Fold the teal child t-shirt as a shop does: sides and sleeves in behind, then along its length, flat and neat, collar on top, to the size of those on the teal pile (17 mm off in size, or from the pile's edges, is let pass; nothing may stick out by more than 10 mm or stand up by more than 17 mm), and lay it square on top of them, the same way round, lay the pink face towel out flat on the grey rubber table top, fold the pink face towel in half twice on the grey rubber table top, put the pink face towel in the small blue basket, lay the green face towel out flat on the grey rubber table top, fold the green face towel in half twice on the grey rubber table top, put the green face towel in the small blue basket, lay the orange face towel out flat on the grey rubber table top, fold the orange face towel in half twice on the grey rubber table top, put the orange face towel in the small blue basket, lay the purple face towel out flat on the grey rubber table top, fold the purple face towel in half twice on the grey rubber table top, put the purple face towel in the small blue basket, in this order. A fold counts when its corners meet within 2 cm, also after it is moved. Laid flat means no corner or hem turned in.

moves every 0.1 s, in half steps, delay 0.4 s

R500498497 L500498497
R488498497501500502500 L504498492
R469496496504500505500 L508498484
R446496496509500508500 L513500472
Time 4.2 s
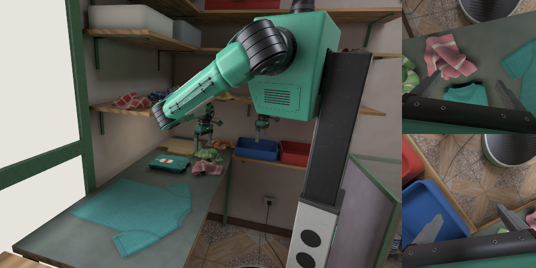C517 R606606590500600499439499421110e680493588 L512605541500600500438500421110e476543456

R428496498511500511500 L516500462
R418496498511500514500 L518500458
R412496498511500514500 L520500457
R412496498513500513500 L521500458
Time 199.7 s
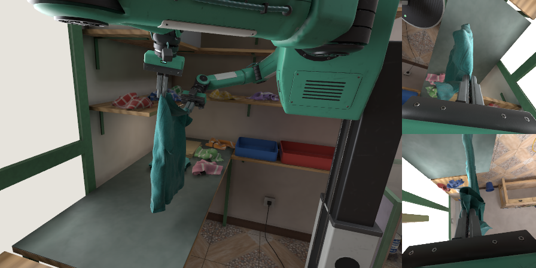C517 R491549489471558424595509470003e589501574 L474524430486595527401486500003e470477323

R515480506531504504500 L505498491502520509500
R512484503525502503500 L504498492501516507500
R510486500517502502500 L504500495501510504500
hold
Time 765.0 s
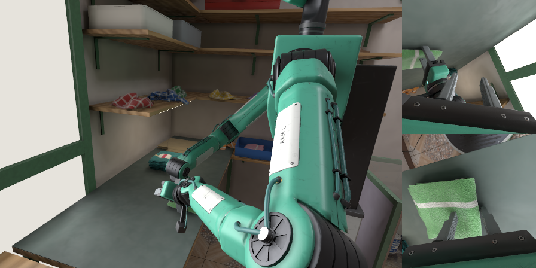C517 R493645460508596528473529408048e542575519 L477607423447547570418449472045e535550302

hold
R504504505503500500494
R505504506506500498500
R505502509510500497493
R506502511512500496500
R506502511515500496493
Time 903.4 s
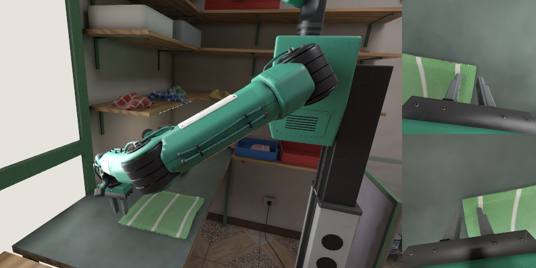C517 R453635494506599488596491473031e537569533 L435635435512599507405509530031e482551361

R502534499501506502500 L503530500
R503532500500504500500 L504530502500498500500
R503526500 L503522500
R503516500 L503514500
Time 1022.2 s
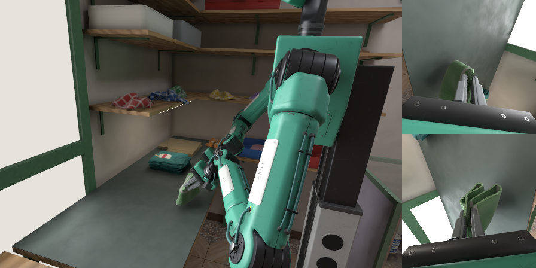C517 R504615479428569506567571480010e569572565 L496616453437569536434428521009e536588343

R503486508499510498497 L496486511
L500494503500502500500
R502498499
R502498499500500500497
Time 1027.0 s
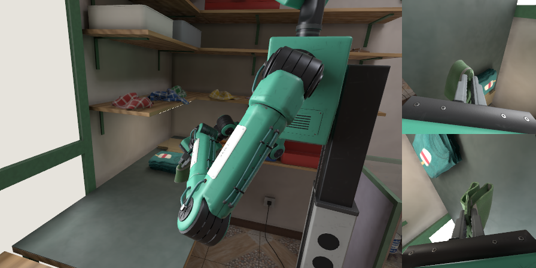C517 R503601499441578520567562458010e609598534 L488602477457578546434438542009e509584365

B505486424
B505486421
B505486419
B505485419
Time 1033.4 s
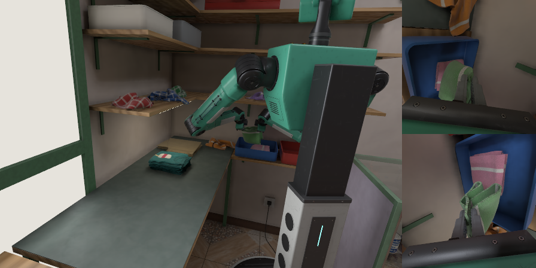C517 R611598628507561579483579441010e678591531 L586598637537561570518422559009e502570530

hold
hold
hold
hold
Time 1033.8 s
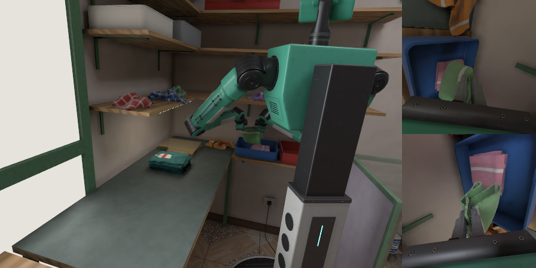C517 R611598629507561579482579441010e679592531 L586598637537561570518422559009e502570530

hold
R508506524 L510506523
R518514552 L517514551
R526522576500500500500 L525526574
R530526588498500501497 L528532588
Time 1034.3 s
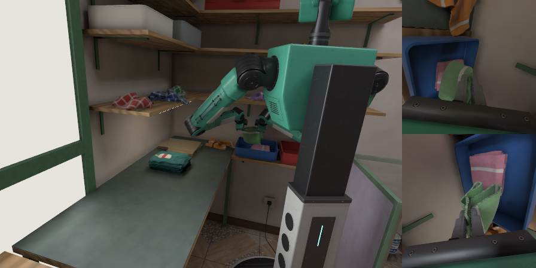C517 R611598629507561579482579441010e679592531 L586598637537561570518422559009e502570530

R528526585498500501500 L528532585500500500500
R526524576498500501500 L526532576498500501500
R524522570497500502500 L523532568497500502500
R522522561492500503500 L520532561494500502500
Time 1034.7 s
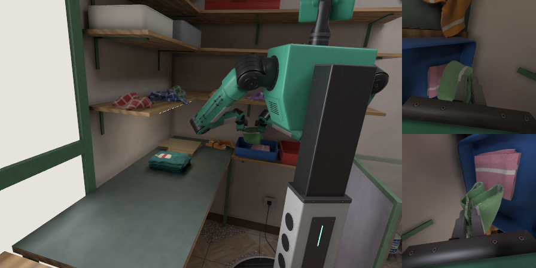C517 R614601639507561579483579441010e679589536 L589602647537561570518422559009e509569537

R516526541491500505500 L512534541491500505500
R507530515488500504500 L504538515488500504500
R499536488486500505500 L496542488486500505500
R491538469484500505500 L488544469482500506500
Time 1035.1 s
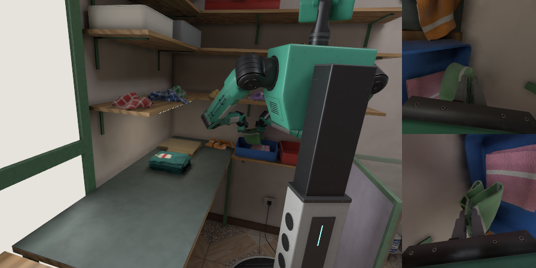C517 R619607657507563577482577439010e678583545 L595610665537563569518423561009e523565549

R488542459482502506500 L487544457481498508500
R487540454482502506500 L484544454481498508500
R488544451479500506500 L486544453481500508500
R488540456479500506500 L486542455479500506500
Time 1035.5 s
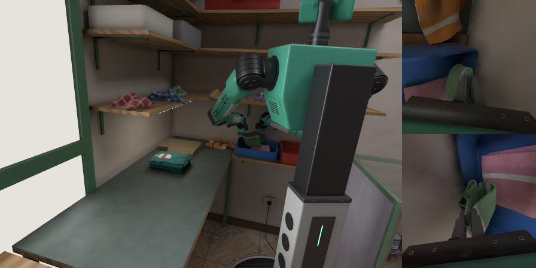C517 R621615662504570571480571432010e676581548 L596618670536569563520429567009e532562555

R491530466482500506500 L487532464484500505500
R495520474488500504500 L492522473488500504500
R498510484494500502500 L495512484492500503500
hold
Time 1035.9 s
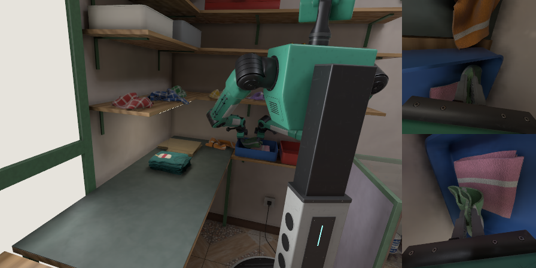C517 R618626652501580560477558422010e674583545 L593629660532580551523441577009e531564553

hold
hold
R500502490496500501500 L495504491497498502500
R498506484494500502500 L492510483494498502500
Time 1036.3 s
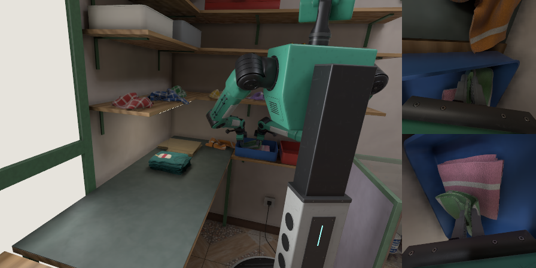C517 R617630648499584554476552418010e673584543 L592634656530584545525448582009e531564552

R496512475491502502500 L490516475491500505500
R495516471488502504500 L488520469488500507500
R494518469485500504500 L487522467485498507500
R494518469485500504500 L488522469485498504500
R496516472488500504500 L490518475488500504500
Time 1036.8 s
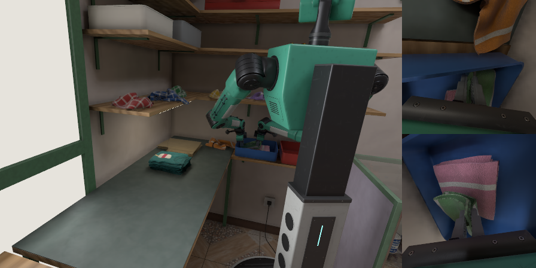C517 R616631646499586551475549417010e673584543 L591635654529586543525450583009e530565552

R498512478490500503500 L492512481491500505500
L495506486
hold
hold
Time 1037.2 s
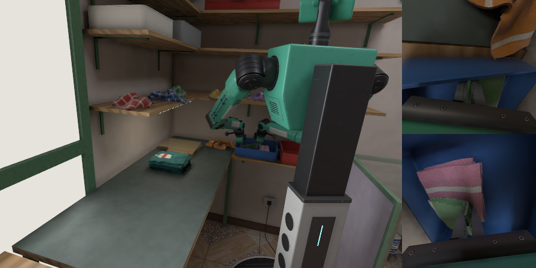C517 R614636640496590542474540412010e672585541 L589640648527590534526459588009e530566551

hold
R501500494500500500510 L496502495497498502510
R500500490498500501523 L495504491495498504524
R498500484494500502500 L495502484492500503500
R496498482490500503507 L498496481490500503510
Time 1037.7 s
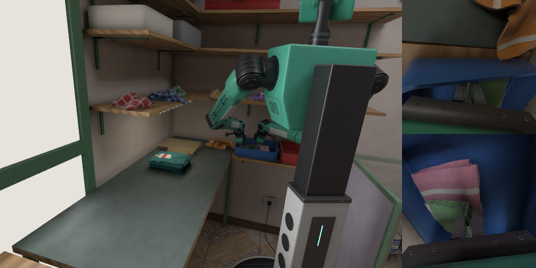C517 R614637638495592540474537411010e671586541 L589641646526591532526462589009e529566551

R495492481490500503500 L495490481490500503500
R495484481491500502500 L495484481491500505500
R495472484 L496474482
R497460487 L497460487
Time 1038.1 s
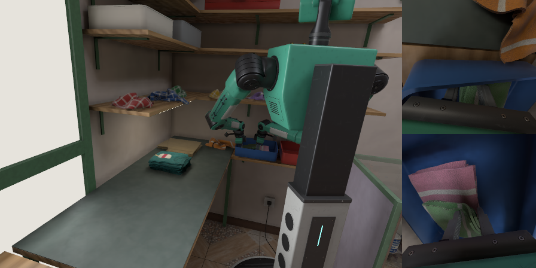C517 R614637637495592538473535410033e672586540 L588642645524593529526465590033e529566551

R498452491503500500500 L498450491502500499500
R499446496509500498503 L500442497508500497503
R503450500518500494500 L500444503516500495500
R506456501524500492500 L498448504525500493500
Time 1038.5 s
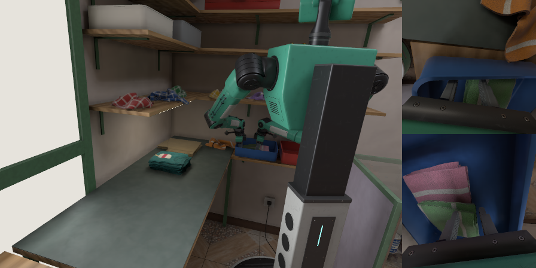C517 R613635633494595532473529408040e671586540 L587640641522595523527471592040e527565551

R507462499527500492500 L497452502528500491500
R507466499528500493500 L495456504528500491500
R507476499524500494500 L496466505522500493500
R507486499515500496500 L498478504515502496500
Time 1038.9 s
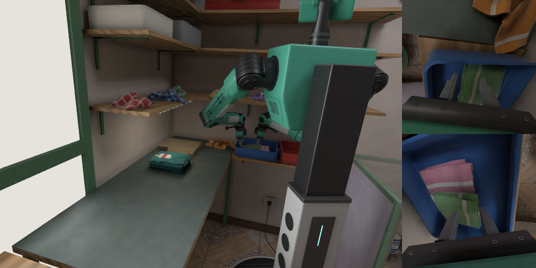C517 R613624633495592539474536411043e673587539 L586627641524593529526465590043e519563549

R504494499508500497500
L499496498502500499500
L500498497
hold
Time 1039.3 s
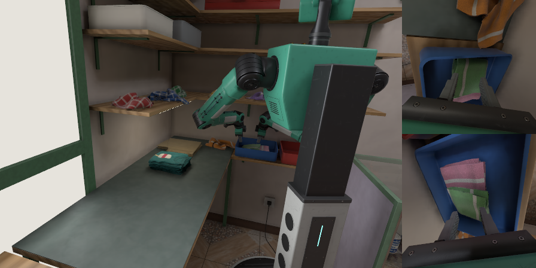C517 R614617633500583556476554419043e677589536 L585619641529584546523447581043e511564544

hold
L503498498e517520492
Le530538479
Le536544475
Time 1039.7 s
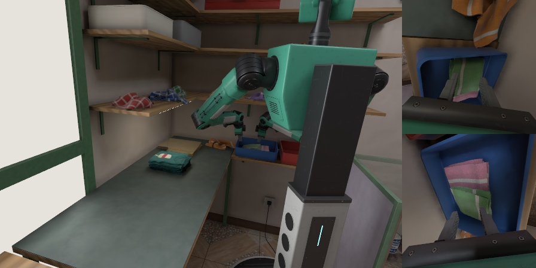C517 R614616633501581558477557421043e678589535 L585617642530582549523444580043e510564543

Le542544475
L500500497e544542476
Le546538477
hold
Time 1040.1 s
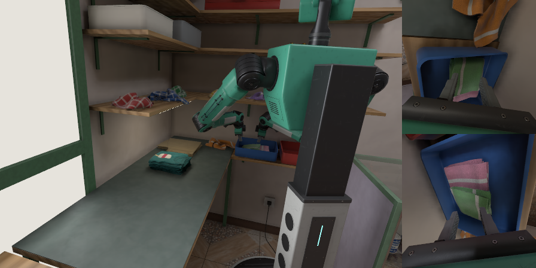C517 R614616633501581558477557421043e678589535 L585617642530582549523444580043e513569540

hold
hold
hold
R484500495500504503497 L482500504502504506497e498496504
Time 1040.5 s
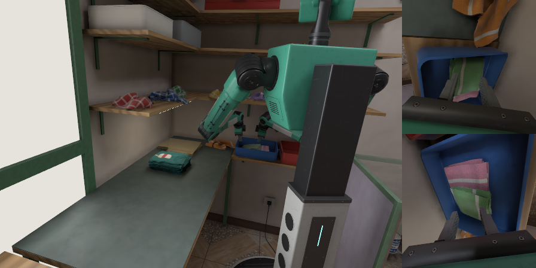C517 R614616633501581558477557421043e678589535 L585617642531582549523444579043e521578534

R463502491498510507496 L463500508503512510500e485490507
R441504485496516508500 L443500511504518515500
R426504484496518508500 L431502516505522519497
R421504483497520510500 L425502518503524520500
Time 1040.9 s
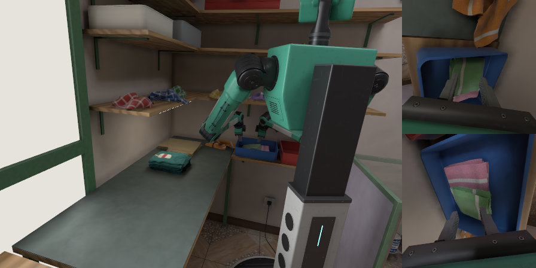C517 R614616633501581558476557421043e678589535 L585617642530582549524444579043e522578534

R422506482496520511496 L425500518503524520500
R422506482496520511500 L427500517504526522500
R426504484497518512500e443474514 L429500517506524521497
R442502487497514510500e468474525 L446500512504518515500
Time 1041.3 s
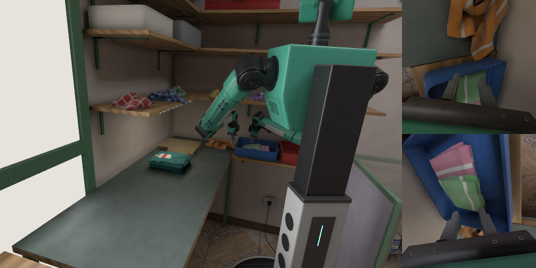C517 R600617630503583556463553423039e667589535 L572618645527584547542446573037e516575536

R463500491498510507500e484478528 L465500507501512512500
R484500495e492488519 L484500502501506507500
R498498497 L496496501
R503498498500500500500
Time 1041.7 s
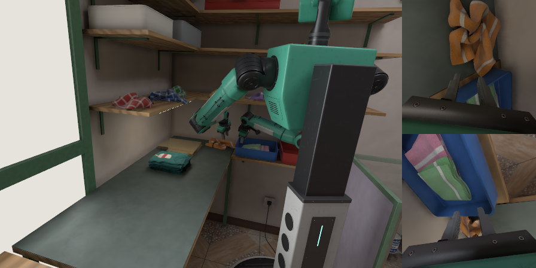C517 R583619627504585553448547428035e652585536 L556619650522586546562452562034e509568538

hold
hold
Re511492517
R502496499e522486531
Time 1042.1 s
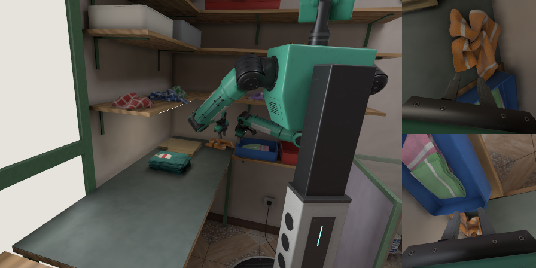C517 R580619626504585552445545430035e650583539 L552619651520587545566454559034e507567539

Re522484531
R503498498
hold
hold
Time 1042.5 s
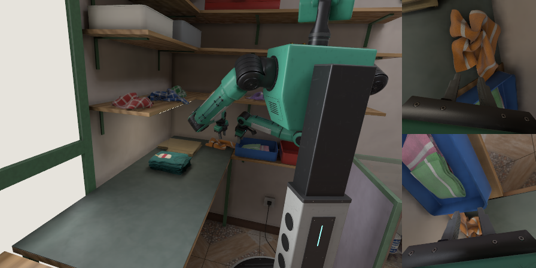C517 R579619626504585552445545430035e651582540 L552619651520587545566454559034e507566539

hold
hold
hold
B505500503
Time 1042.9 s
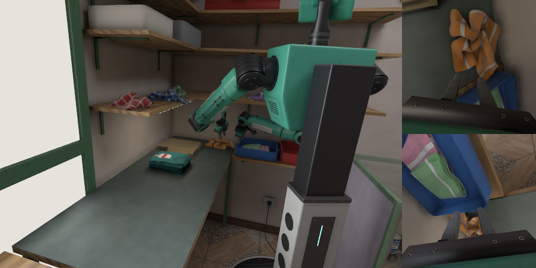C517 R580619626504585552445545430035e654581544 L552619651520587545566454559034e507566539

B515499510
B528497517
B538497523
B544497527
B545497529
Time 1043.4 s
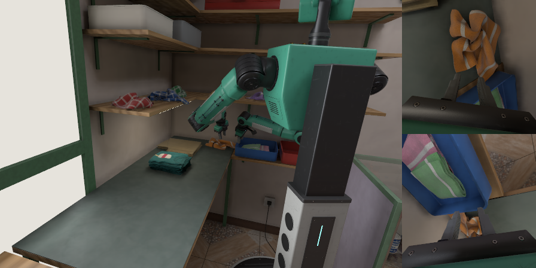C517 R579619626504585552445545430035e653581544 L552619651520587545566454559034e507566539

B543497528
B537497524
B529498518
B517499511
